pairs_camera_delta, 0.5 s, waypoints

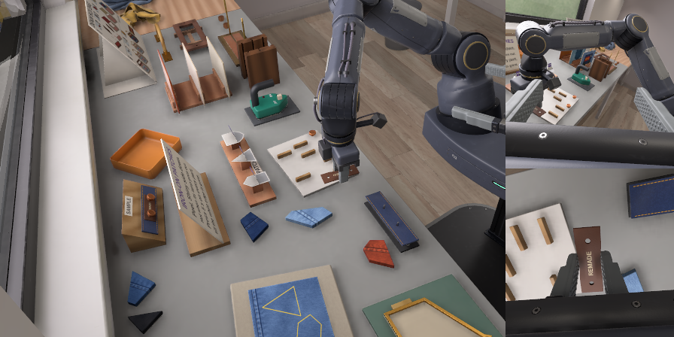R 207 8 1086, 16 63 76, 25 72 -65, 26. L 408 -141 843, -68 -36 64, 65 -70 29, 110. Camera 826, -13 -74 -66

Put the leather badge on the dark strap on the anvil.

R: position x=+13 y=+21 z=-35 rotation rx=-7.7 ry=-24.5 rz=-21.9 grip=-1 | L: position x=+0 y=+0 z=+0 rotation rx=+0.0 ry=+0.0 rz=+0.0
